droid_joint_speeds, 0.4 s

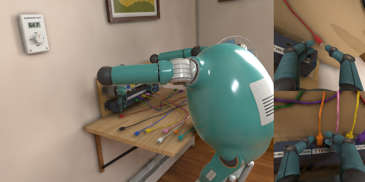R joints 103 38 -78 61 96 -76 -65, 628 -75 71, 6 15 -99, -33 93 13, 29, tips 0 -24 145, 12 22 147, -12 23 146. L joints 89 70 -70 103 81 -82 6, 524 263 67, 12 6 -99, -67 75 -3, 29, tips 0 24 146, 12 -22 147, -12 -22 147. Torso joints 432. Base. Camera -639 984 553, 78 -57 -27, -61 -79 -9

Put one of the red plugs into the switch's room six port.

[0.12, 0.27, -0.06, 0.39, 0.07, -0.03, 0.35, 0.77, 0.000, 0.000, 0.000, 0.000, 0.000, 0.000, 0.000, 0.000, 0.000, 0.01, 0.00, 0.00, 0.00, 0.00, -0.01, 0.00, 0.76, 0.000, 0.000, 0.000, 0.000, 0.000, 0.000, 0.000, 0.000, 0.000, -0.002, 0.000, 0.000, 0.000]
